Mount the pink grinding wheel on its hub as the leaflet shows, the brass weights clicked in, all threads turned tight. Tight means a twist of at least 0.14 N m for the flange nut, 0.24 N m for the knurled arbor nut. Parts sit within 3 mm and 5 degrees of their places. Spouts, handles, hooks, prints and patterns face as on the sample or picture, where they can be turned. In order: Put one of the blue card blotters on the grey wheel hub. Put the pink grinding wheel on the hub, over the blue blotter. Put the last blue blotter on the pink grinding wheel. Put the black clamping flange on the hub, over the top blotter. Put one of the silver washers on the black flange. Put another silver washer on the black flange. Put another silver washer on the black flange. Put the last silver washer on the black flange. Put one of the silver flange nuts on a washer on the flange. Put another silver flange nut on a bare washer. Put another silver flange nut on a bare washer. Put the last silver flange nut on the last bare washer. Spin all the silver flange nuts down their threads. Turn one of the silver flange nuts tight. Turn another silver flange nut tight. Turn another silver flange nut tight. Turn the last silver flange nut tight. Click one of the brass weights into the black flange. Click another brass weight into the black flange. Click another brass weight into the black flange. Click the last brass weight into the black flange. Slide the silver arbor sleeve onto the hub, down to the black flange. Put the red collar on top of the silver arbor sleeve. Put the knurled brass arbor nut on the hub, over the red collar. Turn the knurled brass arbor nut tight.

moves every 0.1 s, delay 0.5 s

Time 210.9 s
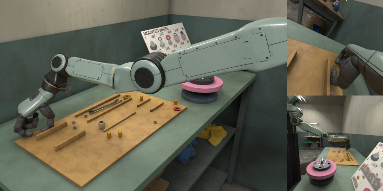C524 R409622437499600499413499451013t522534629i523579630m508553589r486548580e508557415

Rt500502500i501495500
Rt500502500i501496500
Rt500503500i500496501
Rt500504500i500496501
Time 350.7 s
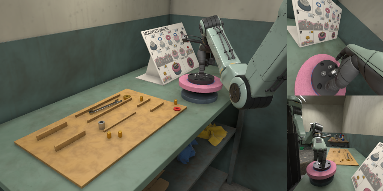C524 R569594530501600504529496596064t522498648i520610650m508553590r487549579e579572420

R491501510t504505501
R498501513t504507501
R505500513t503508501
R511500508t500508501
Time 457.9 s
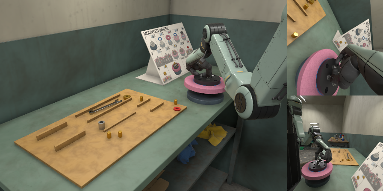C524 R568598524542587526435509575007t521538628i523577630m508552588r487548579e581577412

Rt500504500
Ri501495500
Rt500498500i500495500
Ri500495500
Rt501503498i500497498
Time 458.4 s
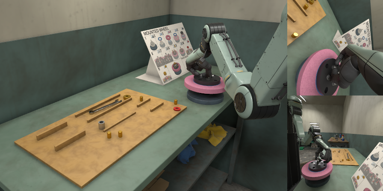C524 R568598524542587526435509575005t522539628i524574631m508552589r487549579e581577412

Rt501504499m500500498r500500499
Rt501506499i501497498r500500498
Ri501495498m500500497r500500497
hold
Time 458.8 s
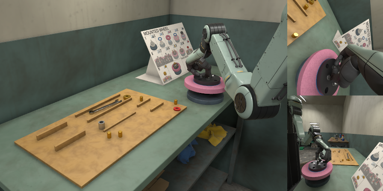C524 R568598524542587526435509575000t522541629i525568631m508552589r487549579e581577411

Rt501505498i501493497m500500498
Rt501506497r500500499
hold
Rt501508497i501492496m500500499
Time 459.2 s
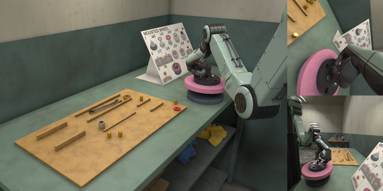C524 R568598524542587526435509575000t522542628i525568631m508552588r487549578e581577411

hold
Ri502491495m500500499r500501499
Rt502509496i502490495m500500499
hold
Rt502510495i502489494m500500499r500500499
hold
Rt501512494i502488493
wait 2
Rt502513493i503487492m500500499r500500499
hold
Rt502515493i503486492m500500499
hold
Rt501516492i501485491m500500499r500500499
hold
Rt502517491i501484490
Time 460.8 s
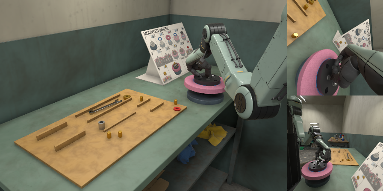C524 R568598524542587526435509575000t522542628i524568631m508552583r487549574e581577411

hold
Rt504518490i504483489m500500499
hold
Rt504519489i504482488r500501499
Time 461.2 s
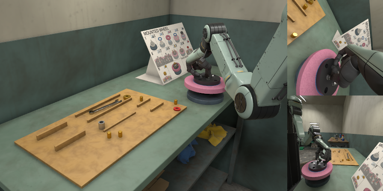C524 R568598524541587526435508575000t523542629i527568631m508552582r487549573e581577411

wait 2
R501501501501512500500t504521488i504480487m500501499
R501501501501523500500
R501501501500527500500t505522487r500500499
R502502501500528500500t506523486i504479486m500500499
R502501501500528500500
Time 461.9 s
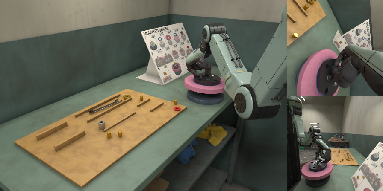C524 R568598523542587526435509575000t521542629i525568631m508552581r487550572e581577411

R502501501500526499500t507524484
R501501500500516499500
Rt508525483i505478486r500500499
hold
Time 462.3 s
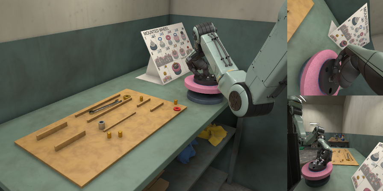C524 R568598523547587511462508592000t519542630i525568631m508553580r487550571e578576413

Rt508526482m500500499
hold
Rt508527481i505477485
Rt506522486i504482489
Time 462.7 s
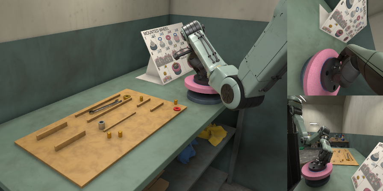C524 R569598523549587497491509599000t519542630i525567630m508553579r487550571e573572418

Rt502508496i501493497
Rt500499500i500499500
Ri500501500
R500502500t500498500
R500502500500499500500i500502500
Rt500496500i499503500
Rt500495500i499506500
hold
